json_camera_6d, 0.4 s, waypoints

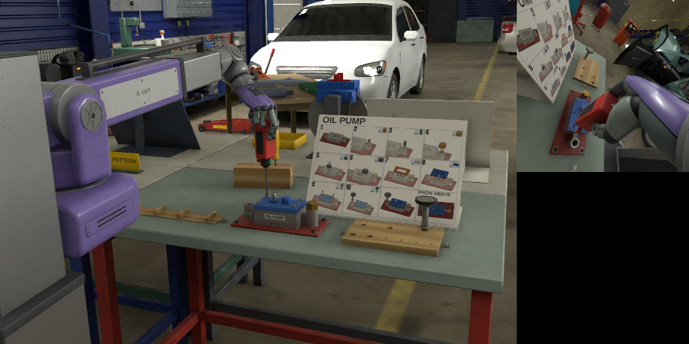R 18 -104 1570, 4 97 25, 74 14 -66, 36, tips 14 20 122, 23 71 123, 5 71 123, -8 29 64, -17 31 56. Base. Camera 563, -3 -96 -27
{"arm": {"position": [0.018, -0.104, 1.570], "rotation": [0.672, -0.213, 0.709, 0.739, 0.139, -0.659], "gripper": 0.036, "thumb": [0.014, 0.020, 0.122], "index": [0.023, 0.071, 0.123], "middle": [0.005, 0.071, 0.123], "ring": [-0.008, 0.029, 0.064], "little": [-0.017, 0.031, 0.056]}, "base": [0.000, 0.000, 0.000]}

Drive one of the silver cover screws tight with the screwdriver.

{"arm": {"position": [0.017, -0.099, 1.572], "rotation": [0.679, -0.211, 0.703, 0.733, 0.140, -0.665], "gripper": 0.021, "thumb": [0.021, 0.059, 0.106], "index": [0.021, 0.049, 0.117], "middle": [0.005, 0.050, 0.115], "ring": [-0.008, 0.028, 0.064], "little": [-0.016, 0.031, 0.057]}, "base": [0.000, 0.000, 0.000]}
